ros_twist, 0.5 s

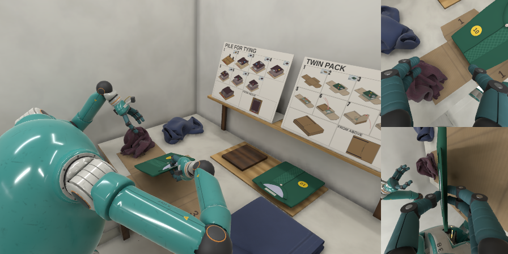R 403 -137 137, 18 86 -48, -9 -47 -88, 4, tips 0 -12 144, 12 10 144, -12 9 144. L 466 187 194, 39 -43 -81, -74 -67 0, 95, tips 0 57 146, 12 -56 147, -12 -55 147. Base. Camera -138 -763 757, 63 62 -47, 69 -72 -1

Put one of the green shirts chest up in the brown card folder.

right_twist: {linear: {x: 0.000, y: 0.021, z: -0.044}, angular: {x: 0.00, y: -0.02, z: 0.00}}
right_gripper: {position: 0.000}
right_thumb: {thumb_x: 0.000, thumb_y: 0.000, thumb_z: 0.000}
right_index: {index_x: 0.000, index_y: 0.000, index_z: 0.000}
right_middle: {middle_x: 0.000, middle_y: 0.000, middle_z: 0.000}
left_twist: {linear: {x: 0.000, y: 0.000, z: 0.000}, angular: {x: 0.00, y: 0.00, z: 0.00}}
left_gripper: {position: 0.095}
left_thumb: {thumb_x: 0.000, thumb_y: 0.000, thumb_z: 0.000}
left_index: {index_x: 0.000, index_y: 0.000, index_z: 0.000}
left_middle: {middle_x: 0.000, middle_y: 0.000, middle_z: 0.000}
cmd_vel: {linear: {x: 0.000, y: 0.000}, angular: {z: 0.000}}
